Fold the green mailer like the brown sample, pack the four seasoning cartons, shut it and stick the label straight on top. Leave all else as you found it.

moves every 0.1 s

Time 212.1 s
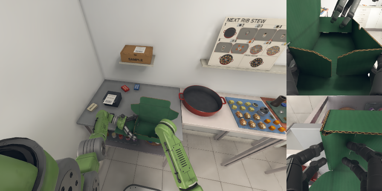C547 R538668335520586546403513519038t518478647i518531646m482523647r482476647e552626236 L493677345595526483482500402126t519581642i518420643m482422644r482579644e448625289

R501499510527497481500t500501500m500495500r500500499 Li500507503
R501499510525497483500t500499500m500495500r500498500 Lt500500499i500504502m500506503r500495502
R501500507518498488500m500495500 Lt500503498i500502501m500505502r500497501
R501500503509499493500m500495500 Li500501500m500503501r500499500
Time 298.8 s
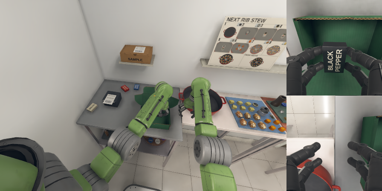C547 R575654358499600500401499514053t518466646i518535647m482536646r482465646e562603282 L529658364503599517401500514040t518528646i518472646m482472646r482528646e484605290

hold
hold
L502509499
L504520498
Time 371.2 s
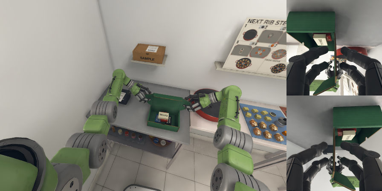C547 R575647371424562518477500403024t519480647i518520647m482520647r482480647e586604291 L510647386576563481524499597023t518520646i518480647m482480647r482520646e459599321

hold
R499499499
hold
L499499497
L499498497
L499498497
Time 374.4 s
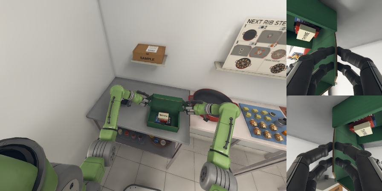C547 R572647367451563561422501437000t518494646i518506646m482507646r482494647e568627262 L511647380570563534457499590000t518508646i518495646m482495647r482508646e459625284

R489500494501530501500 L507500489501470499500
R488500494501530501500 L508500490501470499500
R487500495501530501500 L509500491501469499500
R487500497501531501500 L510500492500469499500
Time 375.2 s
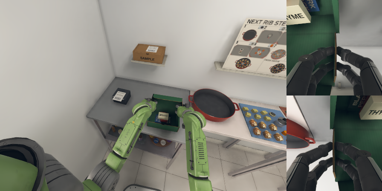C547 R565647365514561578401500517000t518493646i518506646m482507646r482494647e554632243 L516647376521561576404500527000t518508646i518495646m482495647r482508646e465630264

R491503497507520500500 L507503493507479497500
R492505493512513499500 L504505490511487496500
R494507489515508498500 L501507488514493496500
R495508488516504497500 L499508487516496495500
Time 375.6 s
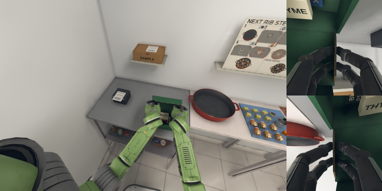C547 R562648363531549581407497538000t518494646i518506646m482507646r482494647e552635237 L517648372506549587400502506000t518508646i518495646m482495647r482508646e465633260

R496509488517502496500 L498509487516498495500
R497510489517500496500 L497511489517499496500
R498512490517499495500 L497512490517501497500
R499512490517498495500 L497512491517503497500
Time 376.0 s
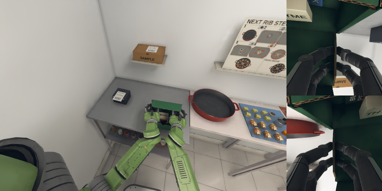C547 R561652359534527590407493537000t518494646i518506646m482507646r482494647e554639227 L517651369507528596400506505000t518508646i518495646m482495647r482508646e459638253

R499512490516497495500 L497513491517503498500
R500511492514497495500 L497512492516503498500t501479487i500528482r500470482
R500509494512498496500t501521487i499472483m499470481r499531480 L498510494512503498500
R499506496508498497500 L499506496508502499500
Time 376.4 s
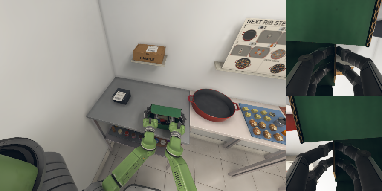C547 R561655356532507595406492532000t518494646i518506646m482507646r482494647e555643222 L516655366512507599401507511000t518508646i518495646m482495647r482508646e455642249

L499503498
hold
hold
Lt500489494i500515492m500517491r500484492
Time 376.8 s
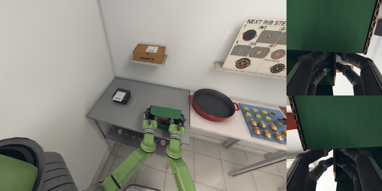C547 R561656356531504595405492531000t519494645i518506646m482507646r482494647e555643221 L516656365512503599401507512000t519508646i518495646m482495647r482508646e455643248

Lt500500501i500501500m500501500r500499500
Lt500501500i500499500m500499500r500501500
Lt500501500i500498500m500499500r500501500
Lt500501499i500498500m500498500r500501500
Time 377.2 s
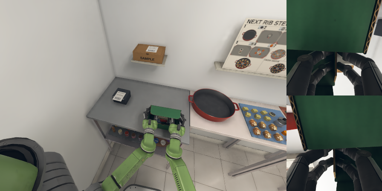C547 R561656356531504595405493531000t519494645i518506646m482507646r482494647e555643221 L516656365512504599401507512002t518511646i518493646m482493647r482511647e455643248

Lt500501499i500497499m500498499r500502499
Lt500508499i500489500m500488499r500508499
Lt500516499i500484500m500483499r500515499
Lt500521499i500482500m500482500r500517500
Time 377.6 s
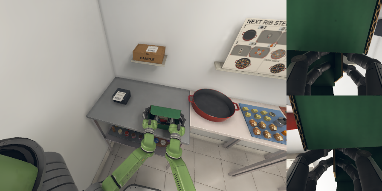C547 R561656356531504595405493531000t519494645i518506646m482507646r482494647e555643221 L516656366512504599401507512025t518523646i518482646m482482646r482520646e455643248

Lr500511501
Lt500503501r500504501
Lt500495501i500497500
hold
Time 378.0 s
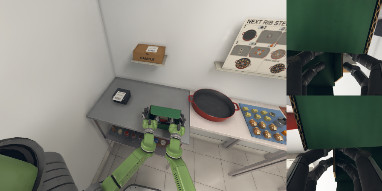C547 R561656356531504595405493531000t519494645i518506646m482507646r482494647e556643221 L516656366512504599401507512041t518529646i518473646m482473646r482527647e455643248

hold
hold
hold
L499500496500501500500
L497500491500502501500
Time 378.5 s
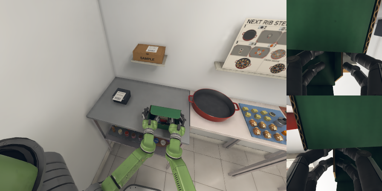C547 R561656356531504595405493531000t519494645i518506646m482507646r482494647e555643221 L516656365513504599401507513039t518528646i518473646m482473646r482527647e455642248

L494499482501503503500
L491498474502504505500
L493496468502505508500
L499494466503504512500
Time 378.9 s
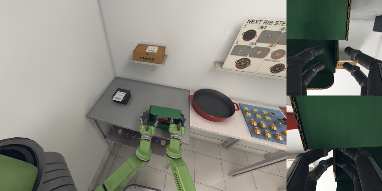C547 R561656356531504595405493531000t519494645i518506646m482507646r482494647e556643221 L513655354519504598402498519039t518528646i518473646m482473646r482527647e447641241

Rt500521488i499472484m499470480r499531480 L505491467503503516500
L509490468503503519500
L513486475501503523500
L518481484498504528500
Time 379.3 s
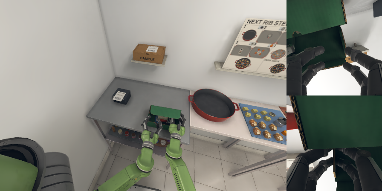C546 R561656356531504595405493531000t519494646i518506646m482507646r482494647e556643221 L518650342521507597408469522039t518528646i518473646m482473646r482527647e440638239

L523476492495505533500
L525474495492506536500
L525474499490508537500
L525476504487511536500
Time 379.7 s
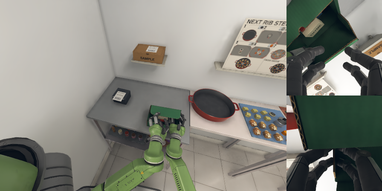C546 R561656356531504595405493531000t519494646i518506646m482507646r482494647e556643221 L528641341521530593436432536039t518528646i518473646m482473646r482527647e447633244

L524478510483514535500
L523479514479516534500
L522482516476517532500
L520486517474517528500
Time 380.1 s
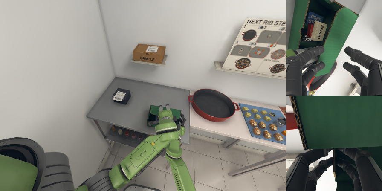C546 R561656356531504595405493531000t519494646i518506646m482507646r482494647e556643221 L537634347518565574481428567039t518528646i518473646m482473646r482527647e465624256

L515492517473516523500
L511497517471515518500
L508502517470513515500
L507504517471512513500
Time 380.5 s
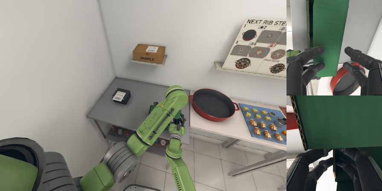C547 R561656356531504595405493531000t519494646i518506646m482507646r482494647e555643221 L541634353509592539512460591039t518528646i518473646m482473646r482527647e483608276

L505505514476509509500
L503508509484505505500
L501510505490502503500
L500509503494500502500
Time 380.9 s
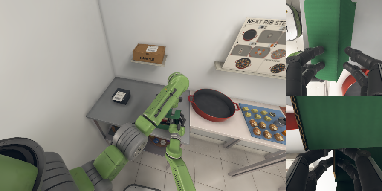C547 R561656355531504595405493531000t519494646i518507646m482507646r482494647e555643221 L542638356504598517521483596039t518528646i518473646m482473646r482527647e490596288

L500506502497500501500
hold
L499501499
hold
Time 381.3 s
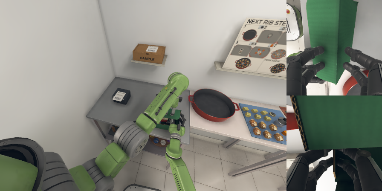C547 R561656356531504595405493531000t519494646i518507646m482507646r482494647e555643221 L542639357503599515521484597039t518528646i518473646m482473646r482527647e491596290

Lm500500501
Rt500511494i499485493m500483491r499517491
Rt499500500i500499500m500499500r500501500
Rt500499500i500501500m500501500r500499500
